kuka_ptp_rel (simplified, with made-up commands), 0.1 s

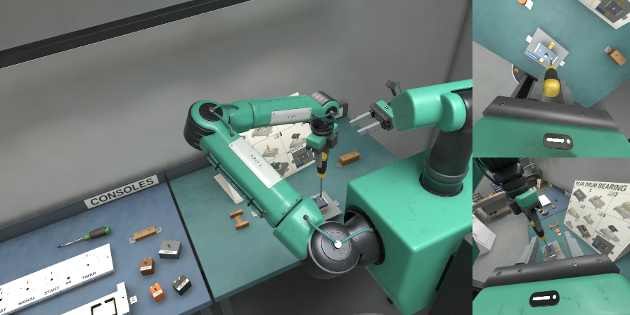R joints 55 68 -55 127 -55 35 -37, 485 -133 301, 19 94 -28, 96 -23 -13, 55. L joints 117 22 -108 115 -69 73 112, 452 22 249, -2 -1 -100, 43 -90 0, 29. Torso joints 681. Base. Camera -304 523 1074, 73 -21 -66, -37 -92 -12

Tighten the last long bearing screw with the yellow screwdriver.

L: PTP_REL {A1 0.17, A2 -0.09, A3 -0.16, A4 -0.09, A5 -0.03, A6 -0.25, A7 1.66}
L: GRIP(0.0)
